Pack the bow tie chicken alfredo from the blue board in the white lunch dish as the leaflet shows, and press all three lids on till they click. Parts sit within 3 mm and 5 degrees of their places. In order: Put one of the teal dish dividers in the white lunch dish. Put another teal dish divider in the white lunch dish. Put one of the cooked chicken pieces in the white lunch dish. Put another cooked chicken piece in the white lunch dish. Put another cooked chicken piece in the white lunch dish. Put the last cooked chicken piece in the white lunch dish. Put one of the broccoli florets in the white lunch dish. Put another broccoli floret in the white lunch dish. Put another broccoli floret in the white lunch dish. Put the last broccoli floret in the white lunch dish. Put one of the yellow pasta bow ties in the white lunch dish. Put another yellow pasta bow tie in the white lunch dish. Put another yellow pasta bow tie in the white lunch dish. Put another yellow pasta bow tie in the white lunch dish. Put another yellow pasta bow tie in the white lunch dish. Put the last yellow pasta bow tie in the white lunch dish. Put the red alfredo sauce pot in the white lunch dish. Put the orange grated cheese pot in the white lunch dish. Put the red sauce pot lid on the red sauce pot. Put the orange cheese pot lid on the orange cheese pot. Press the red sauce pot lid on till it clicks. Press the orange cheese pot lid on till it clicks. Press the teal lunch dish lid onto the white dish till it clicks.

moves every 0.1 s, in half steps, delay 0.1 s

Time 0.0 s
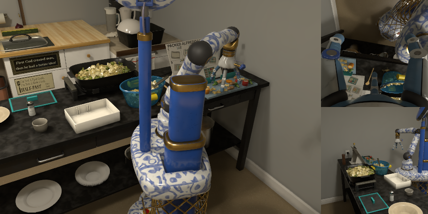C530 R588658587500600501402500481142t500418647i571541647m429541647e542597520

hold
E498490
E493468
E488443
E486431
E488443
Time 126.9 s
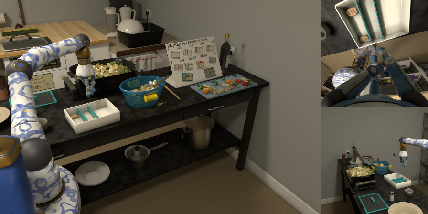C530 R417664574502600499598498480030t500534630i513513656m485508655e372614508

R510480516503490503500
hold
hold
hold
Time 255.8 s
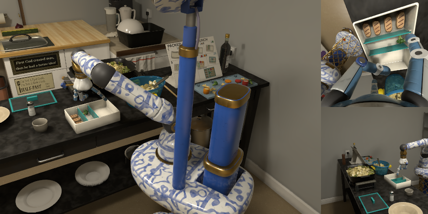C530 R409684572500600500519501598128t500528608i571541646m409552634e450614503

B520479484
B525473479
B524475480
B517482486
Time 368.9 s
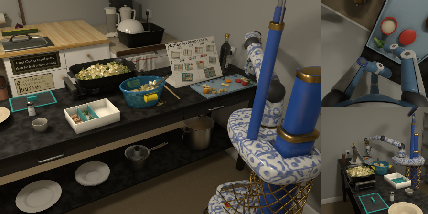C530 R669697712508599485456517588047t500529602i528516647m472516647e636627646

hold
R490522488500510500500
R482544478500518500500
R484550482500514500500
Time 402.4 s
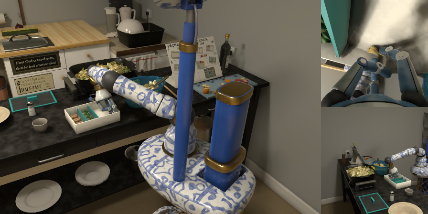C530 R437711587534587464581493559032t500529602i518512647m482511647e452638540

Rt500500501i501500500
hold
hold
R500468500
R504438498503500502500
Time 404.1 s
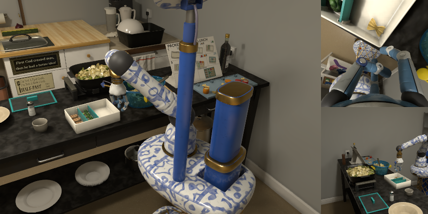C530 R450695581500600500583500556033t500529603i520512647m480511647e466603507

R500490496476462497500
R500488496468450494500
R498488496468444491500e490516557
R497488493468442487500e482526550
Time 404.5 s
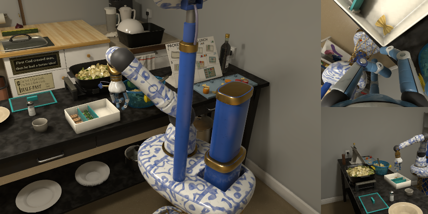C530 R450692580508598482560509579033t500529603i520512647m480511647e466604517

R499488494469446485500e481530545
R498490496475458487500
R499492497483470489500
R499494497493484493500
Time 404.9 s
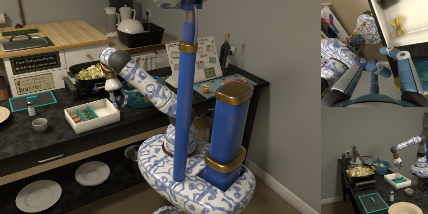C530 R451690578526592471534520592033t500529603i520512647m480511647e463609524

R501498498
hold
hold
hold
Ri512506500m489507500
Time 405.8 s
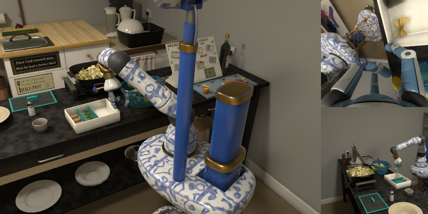C530 R451690578528592471532520593061t500529603i538522650m463522650e463610524

Ri519511498m480511498
Ri515509498m481511496
Ri511506499m481511495
Ri508504499m481511493
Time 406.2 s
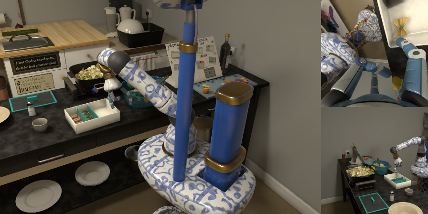C530 R451690578527592471532520593094t500529603i558534649m440535648e463610524

Ri507504499m482511492
Rt500500499i507504499m485509492
Rt500499498i506504499m489506494
Rt500499498i504503499m492505495
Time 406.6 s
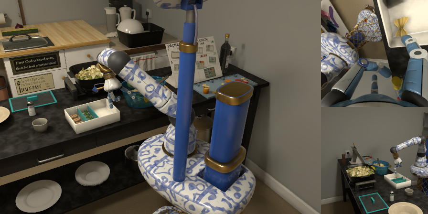C530 R451690578527592471532520593120t500528602i569540647m418548638e463610524

Rm494504496
Rm494503497
Ri501500500m496502498
Rt500500501
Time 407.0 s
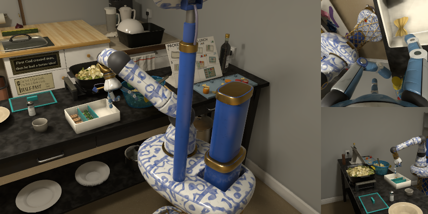C530 R451690578527592471532520593127t500528601i571541647m410552634e463610524

R500502500t500501502
R498520499
R498542499499500502500
R498556499
R500558500
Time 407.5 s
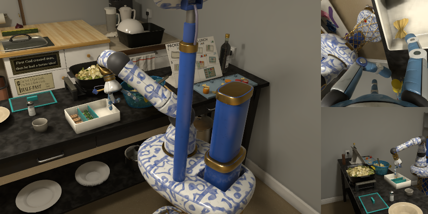C530 R450696578527592470532521593128t500529602i571541647m410552634e461612525

R500544500
R500530500
R503514495t500500501
R508504491t500500503
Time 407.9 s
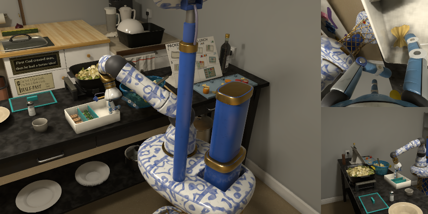C530 R450705578527592470532521593128t500529602i571541647m410552634e459615526

R507500493t500500504
Ri499499500
R499500502t500500502
R498496503i498499499
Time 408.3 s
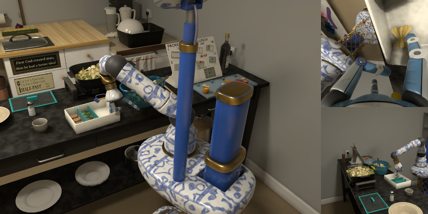C530 R451705577527592471532520593127t500529607i571541647m410552634e459614525

R498468503i500500499e504492493
R499436502i501501500e513476487
R501430498
R501442498
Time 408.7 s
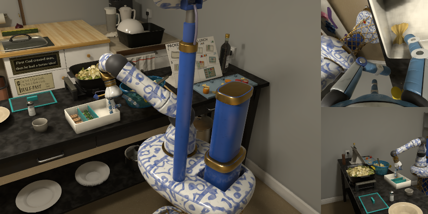C530 R451694577526592471532520593128t500529607i571541646m410552634e462610523

R500468500
R500488500
hold
hold
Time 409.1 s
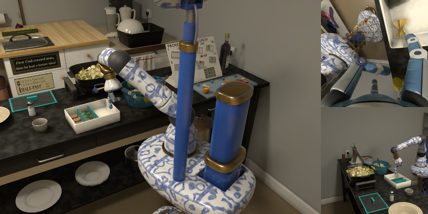C530 R451690577527592471532520593128t500529607i571541647m410552634e463609523

hold
R492484505504478505500
R484468506510456511500
R481460507512442515500
R481462507510438518500
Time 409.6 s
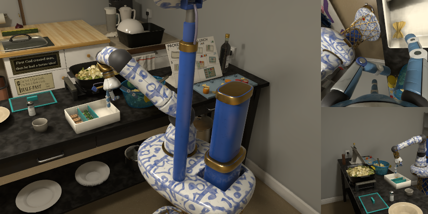C530 R449686578527594480511518598128t500529607i571541647m410552634e466604519

R481466507509434520500e539460473
R483466508508434521500e543460478
R483466508505434522500e548460488
R485466509500434522500e550462499
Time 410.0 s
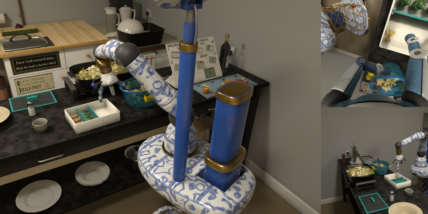C530 R445679580518598497462510592128t500529607i571541647m410552634e476595515

R485464509499436521500e548468507
R484464511497440519500e542472512
R485468509496452517500e531482515
R488476507495466511500
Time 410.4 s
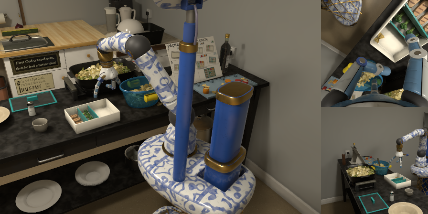C530 R441671583504600501425502566128t500529607i571541647m410552634e484589517

R493486503498482506500
hold
R500500500
hold
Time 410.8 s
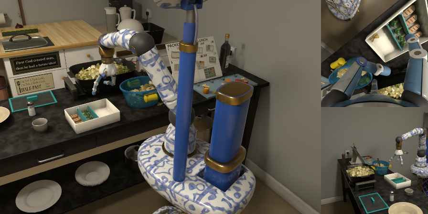C530 R440669583500600500418500557128t500529607i571541647m410552634e486589518

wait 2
Ri497498500m510494508
Ri482490505m515491510
Ri480489506m518490511
Ri480489504m519489510
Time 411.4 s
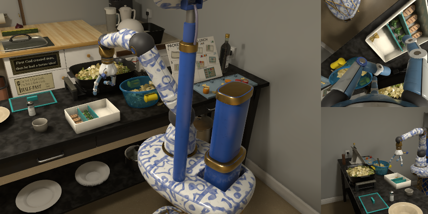C530 R440669583500600500418500557108t500529607i558534651m423545643e486589518

Rt500500498i480488502m519489508
Rt500499495i480488500m520489506
Rt500499496i481488499m520489505
Rt500499497i482489497m520488503
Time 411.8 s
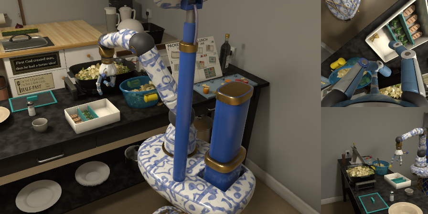C530 R440669583500600500418500557071t500528603i534520652m446532652e486589518

Rt500499496i486492496m520488501
Rt500499496i490494496m520488499
Ri494497497m517490498
Rm513492497
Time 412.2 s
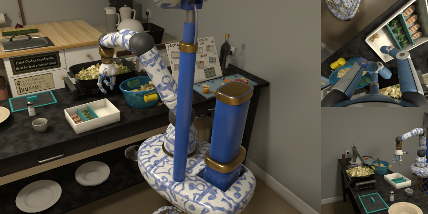C530 R440669583500600500418500557041t500527599i520511648m469518652e486589518

Ri498499499m510494496
Rm507496496 B501496495
Rt500501501m506497496 B501489484
B502481472
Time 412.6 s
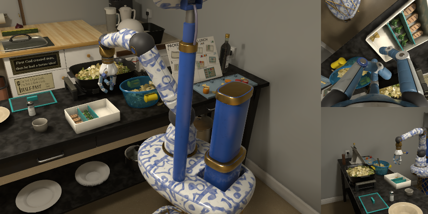C530 R442669586500600500419500558032t500527599i518511647m480511648e487589521

Rt500501502m502499499 B503473461
B503465451
Rt500500502 B503458441
Rt500500502 B504453433
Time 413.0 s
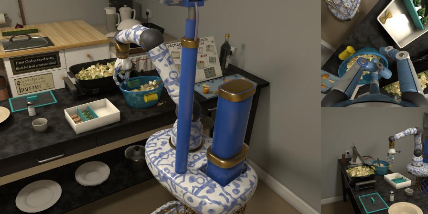C530 R464669610500600500428500569031t500528601i518511647m482510647e500589538

B504449427
B504446423
B503444420
B503444420
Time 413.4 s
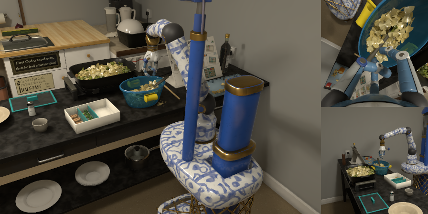C530 R506669641500600500445500583031t500528603i518511647m482510647e524589563

B504444421
B504446424
B504450429
B503455436
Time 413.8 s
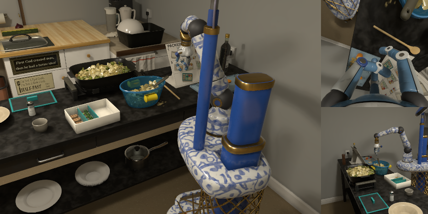C530 R553669661500600500465500594031t500528603i518511647m482510647e554589582

B503461443
B503467452
B503474463
B502482475
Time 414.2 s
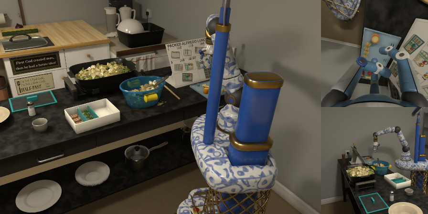C530 R585669669500600500478500598031t500528603i518511647m482510647e574589590

B501491487
hold
hold
hold
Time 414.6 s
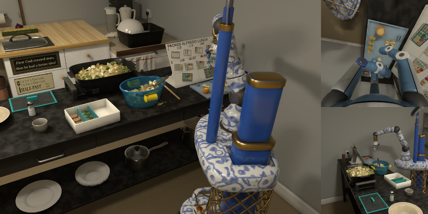C530 R590669669500600500481500598031t500528603i518510647m482510647e578589591

R505502503500498500500
R519516521500488500500
R535534540500474500500
R550546555500462500500
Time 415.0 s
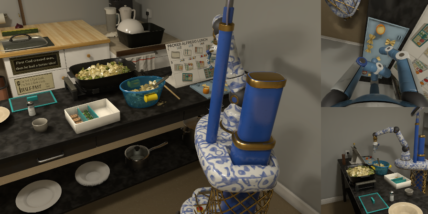C530 R594672674500600500472500596031t500528603i518510647m482510647e578592596

R555548560500454502500
R557550560500448502500
R558552562502442502500
R556550562502442502500
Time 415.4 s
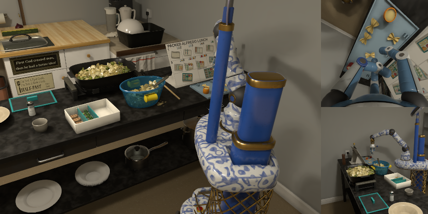C530 R605683686500600499439501579031t500528603i518510647m482510647e584601611

R558550562502444500500
R558550562502448500500
R553548558502454502500
R542538546502466502500
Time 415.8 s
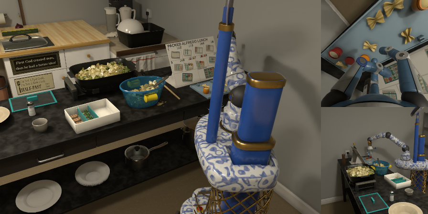C530 R617694699500600498414501550031t500528603i518510647m482510647e594613624

R529526533504480499500
R516512517504490499500
hold
hold
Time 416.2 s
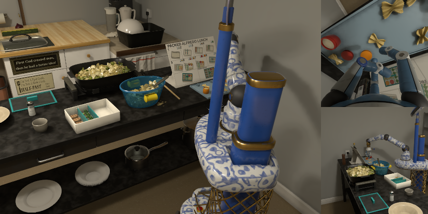C530 R621697704500600500409500542031t500528603i518510647m482510647e598618628

hold
hold
hold
R502500500
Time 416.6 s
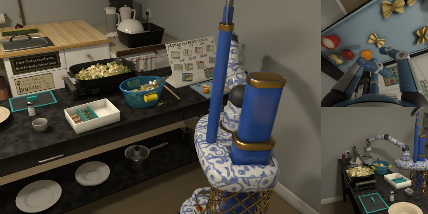C530 R621697704500600500409500542031t500528603i518510647m482510647e597618627

hold
R502500500
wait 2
R499524486e487498499
R499548476
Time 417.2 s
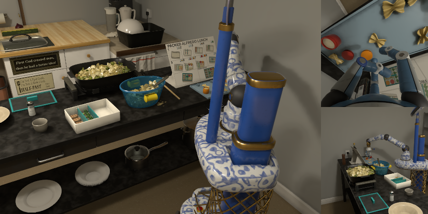C530 R621699703500600500409500542031t500528603i518510647m482510647e597618627

R499554478t500500499
R500548488
R499536494
R500522498t500500501
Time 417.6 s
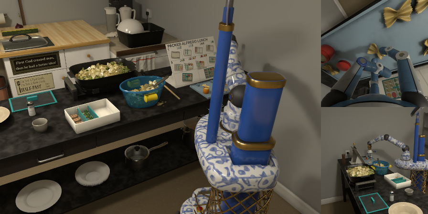C530 R621710699500600500409500542031t500528602i518510647m482510647e595618628

R500514500t500500501
R500512500
hold
Rt500500499
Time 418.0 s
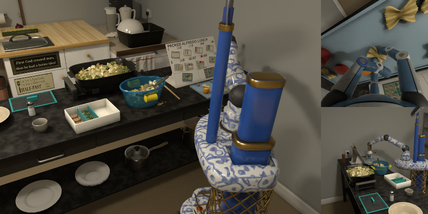C530 R621712700500600500409500542031t500528602i518510647m482510646e595619628

hold
Rm499501501
Rt500500501i501501500
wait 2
R500500500m498502501
Rt500500499
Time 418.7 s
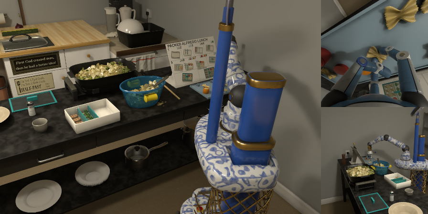C530 R621712700500600500409500542031t500528603i519511647m482510647e595619628

Ri499500500m497502501
hold
R500500500
Rm497501501
Rm498500501
R498500500
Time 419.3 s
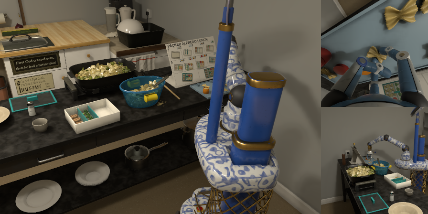C530 R621712699500600500409500542032t500528602i518511646m481511647e595619628

Rm499499501
Rm500499501
Rm501500500
Rm502500500
Rm502501499
hold
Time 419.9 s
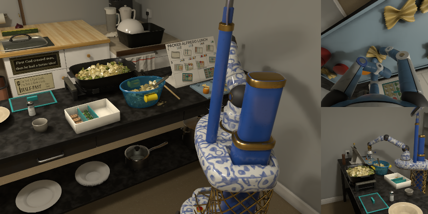C530 R621712700500600500409500542031t500528602i518511646m482510647e595619628

Ri497498500m505499500
Rm503498500
hold
Ri497498500m502497500
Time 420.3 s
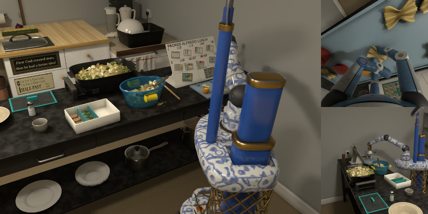C530 R621712700500600500409500542027t500528602i516509647m486509647e595619628

Ri497498500m502497500
Rm502497500
Ri497498500m502497500
Ri496498500m503498499
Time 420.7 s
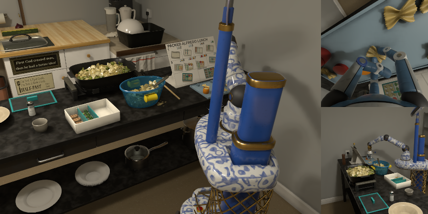C530 R621712700500600500409500542024t500528602i515508647m486507647e595619628

Ri495499499m504499499
Ri495500498m504501498
Ri496501498m503504499
Ri497502499m503505499
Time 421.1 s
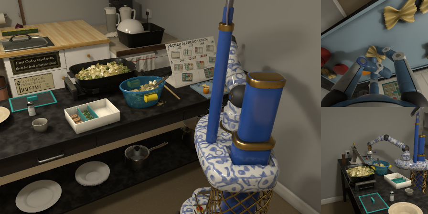C530 R621712700500600500409500542024t500528602i514507647m486507647e595619628

Ri497503499
R500490500m503503499
R496462499m504501498
R489432494500498500500i497498498m504498498
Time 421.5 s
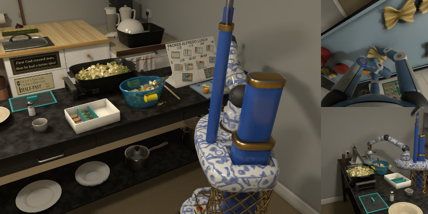C530 R621708700500600500409500542027t500528602i514511647m486511647e595618627

R472416485500494500500t500500499i497496498m505495498
R454416477500490500500i497494497m503494498
R441422469498488498500
R433426465498488500500
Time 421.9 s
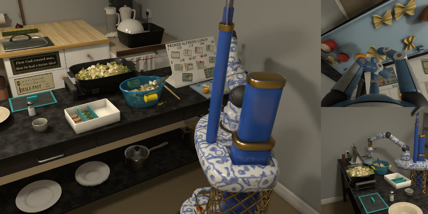C530 R612691695500600501407500536023t500528601i514506646m486505646e591607619

R431428463498486500500
R431430463498486500500e469460451
R429430464498486500500
R430432466498486500500
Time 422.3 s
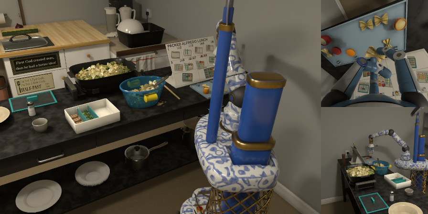C530 R597676687500600501404500527023t500528601i514505646m486505646e585597608

R433432465498488500500
R438438468498490500500
R452452475498492500500
R468468484
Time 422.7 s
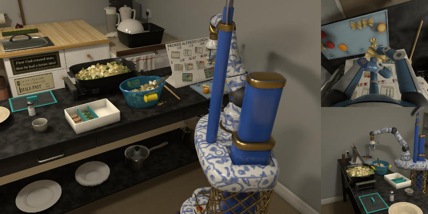C530 R585663680500600500402500519023t500528601i514505646m486505646e583592599

R486484493
hold
hold
hold
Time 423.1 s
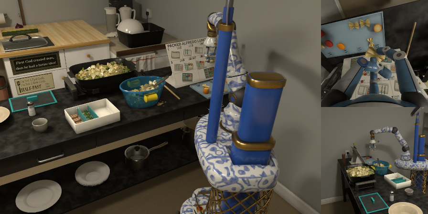C530 R583661679500600500402500519023t500528601i514505646m486505646e583592599

hold
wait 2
B500502503
B499507510
B498514519
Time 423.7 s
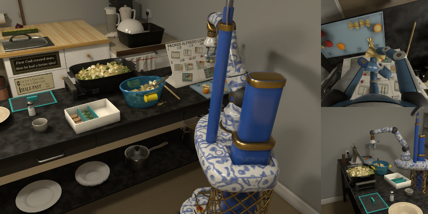C530 R582661679500600500402500518023t500528601i514505646m486505646e581592598

B497521529
B496528538
B494533545
B493538553
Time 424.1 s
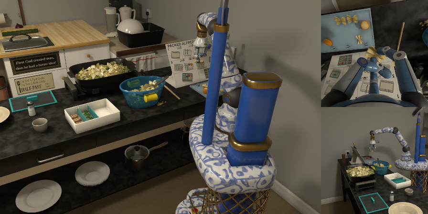C530 R555662674500600499400500507023t500528601i514505646m486505646e564592593

B492542559
B492546563
B491548566
B491549568
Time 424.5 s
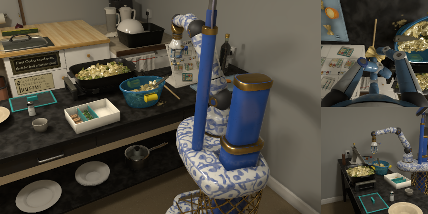C530 R518662660500600499400500491023t500528601i514505646m486505646e537592580

B491549569
B491550569
B491548566
B491545562
